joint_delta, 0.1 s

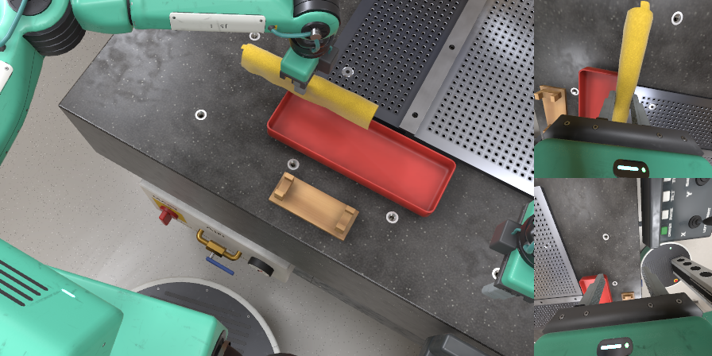R joints 111 98 -80 127 -73 116 -47, 331 -490 1052, 0 0 -100, -98 18 0, 70. L joints 100 -5 -98 69 -79 85 -30, 595 -151 933, 1 1 -100, 97 -22 0, 27. Torso joints 546. Camera 118 -231 1788, 31 10 -94, 28 -96 -1

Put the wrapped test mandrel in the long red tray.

R500500500500501500501500 L505434499459511494524490
